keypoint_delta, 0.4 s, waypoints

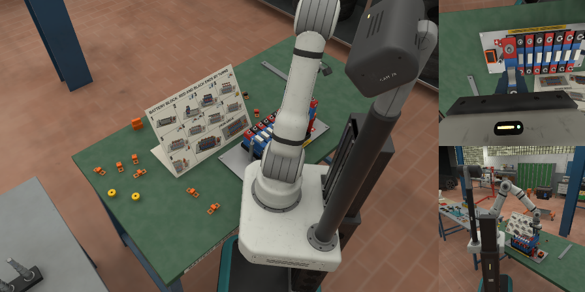R 317 882 1033, -1 100 0, -75 0 -66, 16. Base. Camera 1117, -1 76 65, 100 1 0

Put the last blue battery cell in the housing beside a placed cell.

R501567501495499494507499504 B500500500
